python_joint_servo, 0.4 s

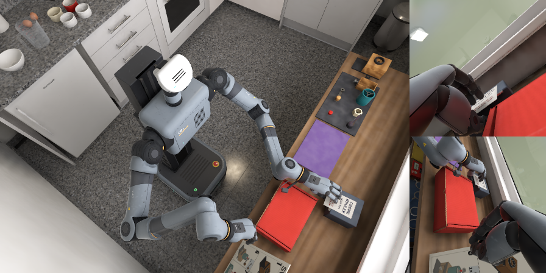R joints 36 64 -6 123 77 -84 -10, 559 -238 200, 25 -14 -96, 60 80 4, 0, tips 16 41 122, 24 52 125, 6 51 124, -13 52 121. L joints 41 27 -43 82 -31 -54 78, 766 114 79, 71 11 -70, -69 -9 -72, 30, tips 17 -23 124, 26 -70 125, 6 -70 124, -15 -70 121. Torso joints 533. Base. Camera 536 -339 1175, -31 30 -90, 79 61 -6
right.servo_j([0.623, 1.123, -0.108, 2.139, 1.344, -1.468, -0.166])
right.gripper.move(0.000)
right.move_thumb(0.016, 0.041, 0.122)
right.move_index(0.024, 0.052, 0.125)
right.move_middle(0.006, 0.051, 0.124)
right.move_ring(-0.013, 0.052, 0.121)
left.servo_j([0.709, 0.465, -0.745, 1.427, -0.539, -0.934, 1.356])
left.gripper.move(0.030)
left.move_thumb(0.017, -0.023, 0.124)
left.move_index(0.026, -0.070, 0.125)
left.move_middle(0.006, -0.070, 0.124)
left.move_ring(-0.015, -0.070, 0.121)
torso.move(0.533)
base.move(0.000, 0.000, 0.000)

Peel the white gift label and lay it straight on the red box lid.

right.move_thumb(0.016, 0.042, 0.121)
right.move_index(0.024, 0.050, 0.125)
right.move_middle(0.006, 0.050, 0.124)
left.servo_j([0.710, 0.465, -0.744, 1.425, -0.540, -0.932, 1.357])
left.gripper.move(0.020)
left.move_thumb(0.017, -0.028, 0.124)
left.move_index(0.026, -0.065, 0.125)
left.move_middle(0.006, -0.065, 0.124)
left.move_ring(-0.015, -0.065, 0.121)
